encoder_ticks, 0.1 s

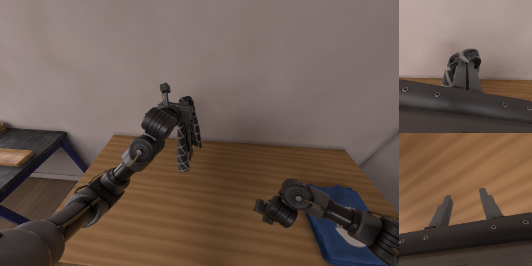R joints 42 37 -70 109 -79 -60 165, 452 -238 931, 38 -5 -93, -31 -95 -8, 51. L joints 42 17 -38 120 12 -79 24, 655 132 1333, 96 -14 -25, -15 -99 -1, 2. Torso joints 945. Base. Head 7 41. Camera 134 11 1648, 75 9 -66, 12 -99 0
2521,2468,1256,3293,1150,1369,3926,51,2523,2236,1620,3418,2190,1154,2323,2,945,0,0,2048,2127,2518

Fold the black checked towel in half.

2522,2467,1255,3293,1148,1369,3929,51,2526,2240,1612,3418,2195,1153,2327,0,945,0,0,2048,2127,2518
